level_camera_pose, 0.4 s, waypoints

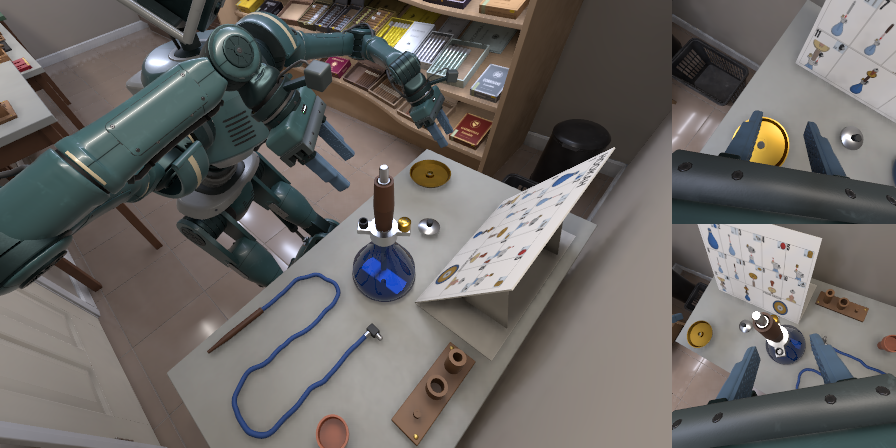R -26 327 380, 58 81 -8, -14 0 -99, 61. L 236 546 726, 53 81 -25, -44 1 -90, 50. Base. Camera 722, -9 77 63, 99 11 0
R493582345558581492486500401061 L559637431553581475456501410050 B500500500

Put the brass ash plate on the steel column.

R494596318560578484474500404061 L550656440553582480464500407050
